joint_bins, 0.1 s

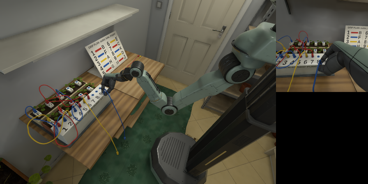R joints -19 27 116 -4 -96 48, 673 237 1006, 18 49 -85, 94 -34 0, 1, tips 19 41 149, 22 68 150, 8 54 76, -13 51 68. Torso joints 569. Base. Camera 270 674 1613, 27 -64 -72, -88 -46 9

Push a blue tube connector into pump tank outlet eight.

130 134 116 130 132 128 1 128 128 128 128 128 128 128 128 128 128 128 128 128 128 128 128
